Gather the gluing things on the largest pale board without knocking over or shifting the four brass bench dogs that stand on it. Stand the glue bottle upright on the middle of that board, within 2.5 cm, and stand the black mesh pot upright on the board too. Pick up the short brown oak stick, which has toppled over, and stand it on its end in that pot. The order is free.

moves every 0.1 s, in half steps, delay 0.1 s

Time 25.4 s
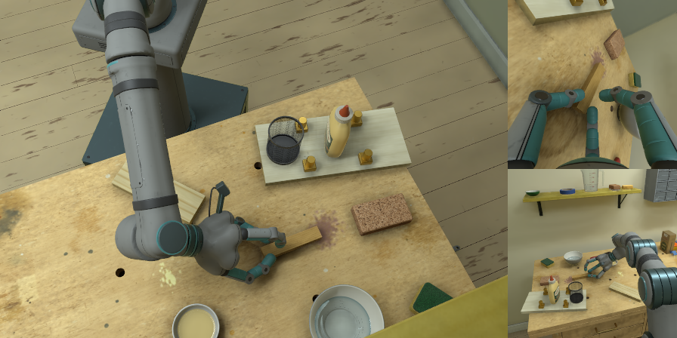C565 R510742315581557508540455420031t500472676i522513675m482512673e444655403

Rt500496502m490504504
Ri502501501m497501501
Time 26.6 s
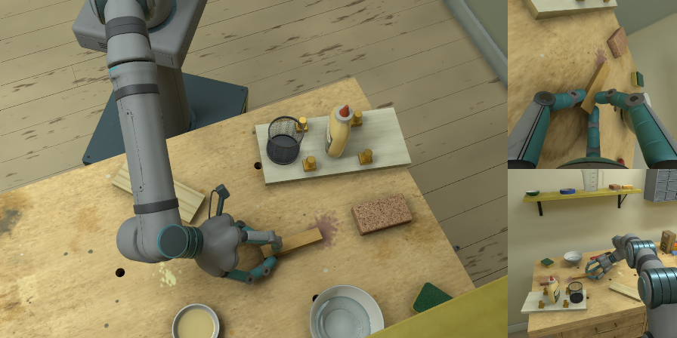C565 R509745314581557508540455420018t500477677i509505671m483515676e444656403

Ri497498499m510486493
Rm509485493
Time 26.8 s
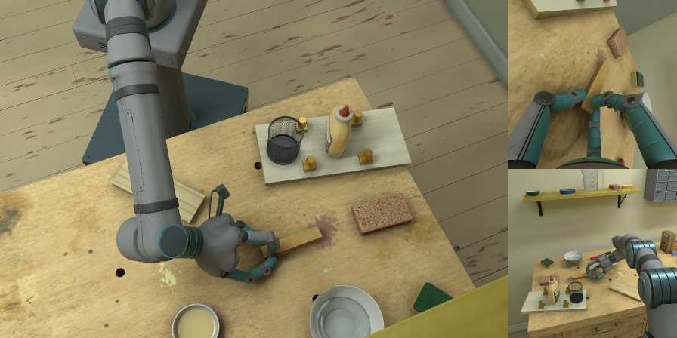C565 R509745314581558508540455420015t500477678i506503669m483515677e444656403

Rt500513493m509484492
hold
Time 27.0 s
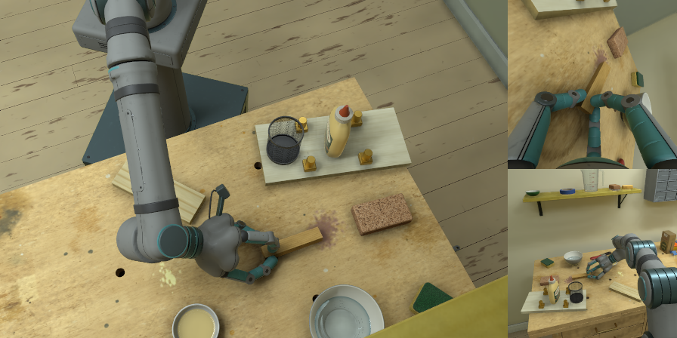C565 R509744314581558508540455420015t500477678i506503670m483515677e444656403

R500496502
R500482502m509483492
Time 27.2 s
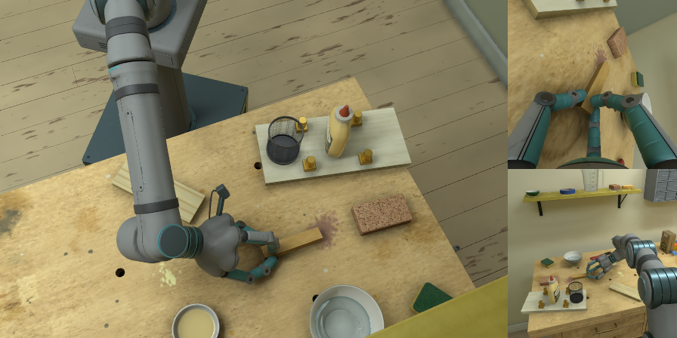C565 R509744315581558508540455420015t500477678i506503670m483515677e444656403

R501466504497498503500
R503448512492494508500
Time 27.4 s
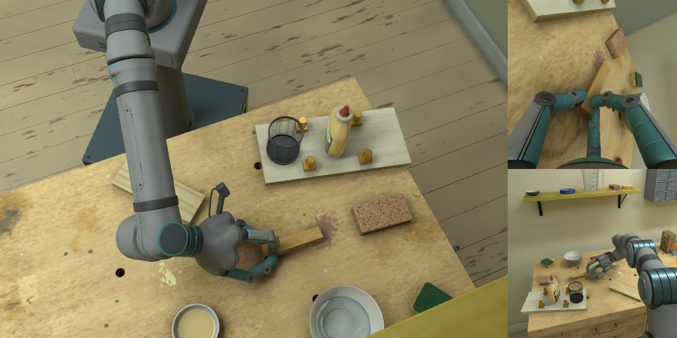C565 R509741315581558508541454421015t500477678i506503670m483514677e444654404

R505436521487490516500t501514493m508482492
R505430530483488521500
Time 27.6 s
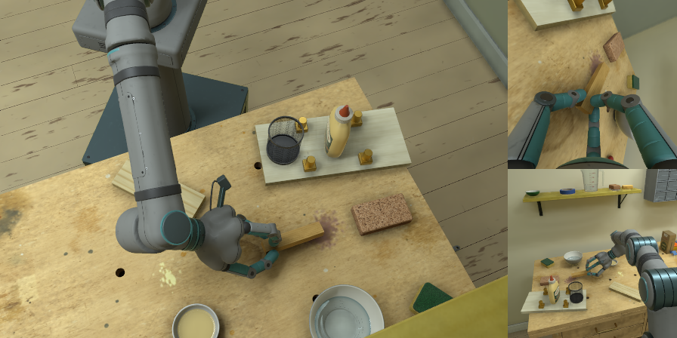C565 R510734317577563508546453424015t500477678i506503670m482514677e444648408

R507432535479486522500e512446563
R510438539479486524500
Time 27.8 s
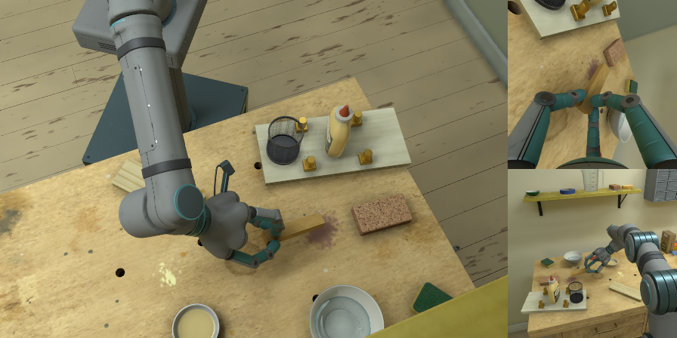C565 R510727321572570506553451431016t500477678i506503670m481513677e445641416

R510444541479486524500
R510446541477484524500
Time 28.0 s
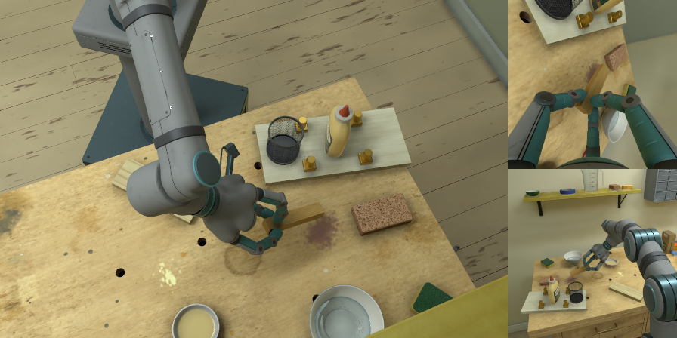C565 R511721325565576503561451438016t500477678i506503670m481513677e447636423

R508450541478484526500
R510452541480486526500
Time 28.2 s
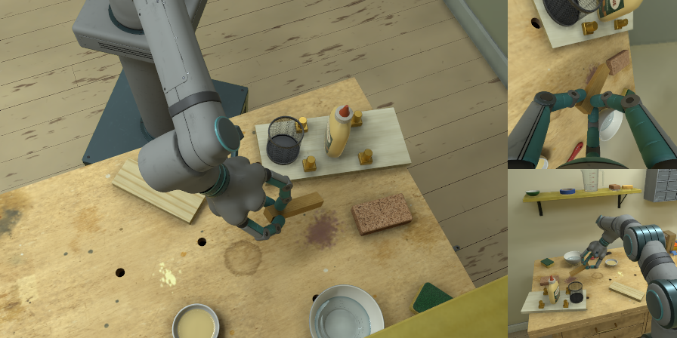C565 R512715330557582500569452447016t500477678i506503670m481513677e447631430

R510454541479486524500
R510454541479486524500t501514493m509482492
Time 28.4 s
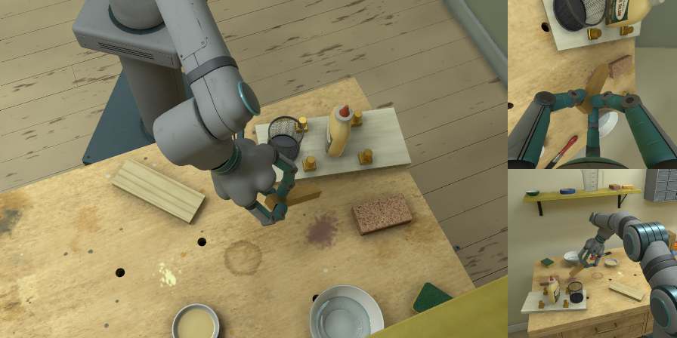C565 R513710334549587495576454454016t500477678i506503670m481513677e447627437

R511456543479486524500
R509460545479486524500
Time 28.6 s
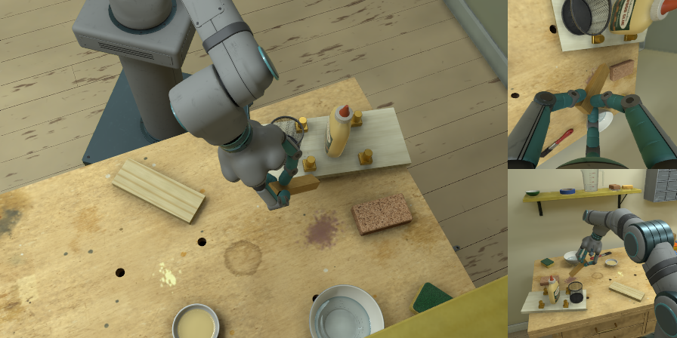C565 R513705339542590490583458462016t500477678i506503670m480512678e447624444

R509462545477486524500
R511462543477486524500
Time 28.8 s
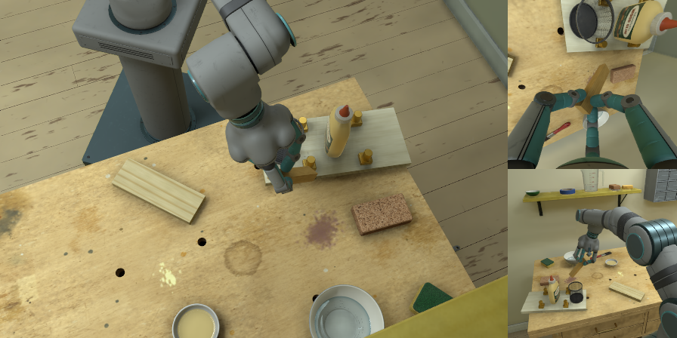C565 R514701344534593484588463471016t500477678i506503670m480512678e445622451

R509462545480486526500
R510464547479486524500
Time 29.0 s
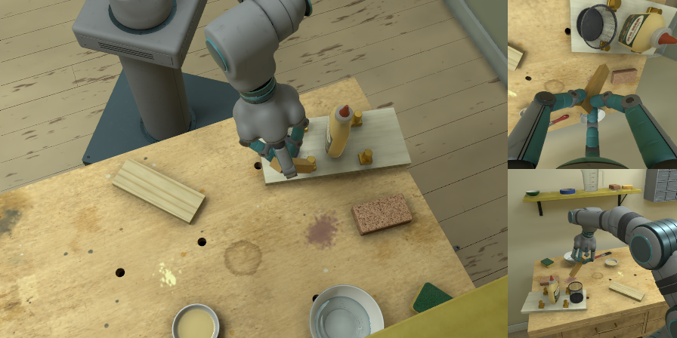C565 R515697348526594478593469478016t500477678i506503670m480512678e443620456

R512466547479486524500
R510468547479486524500
